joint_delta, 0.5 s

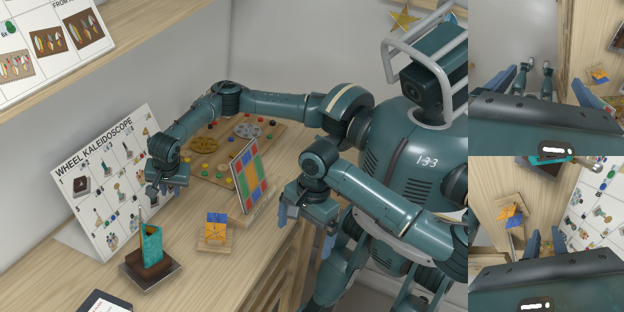R joints 83 62 -81 83 80 -111 -20, 446 -449 209, -26 -22 -94, 64 -77 1, 23. L joints 103 8 -80 87 -78 102 -99, 415 -31 340, 0 0 -100, 0 -100 0, 110. Torso joints 452. Base. Camera 1119 415 1145, -58 -55 -60, -72 69 6

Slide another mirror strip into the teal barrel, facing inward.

R459706540620603617811500 L500500500500500500500500 B500500500
